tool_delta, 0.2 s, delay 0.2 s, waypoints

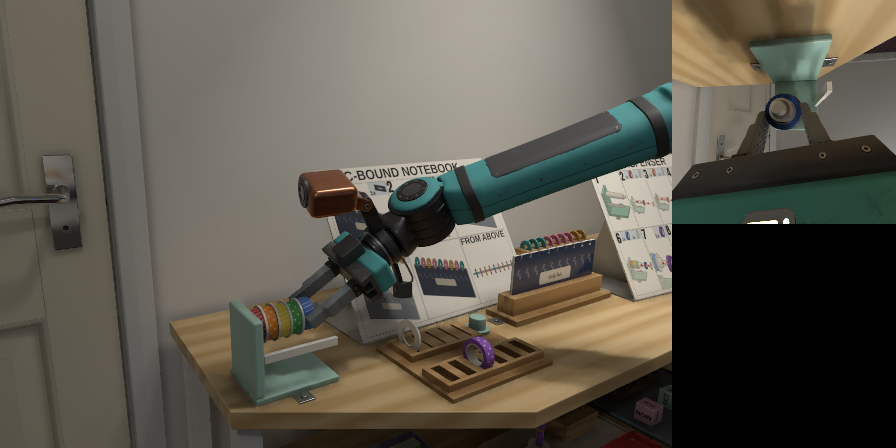R -41 277 673, -76 56 -32, 50 19 -84, 45. Base. Camera 371, 0 22 97, 100 0 0

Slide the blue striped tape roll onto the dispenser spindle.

R501500500499501499511 B500500500
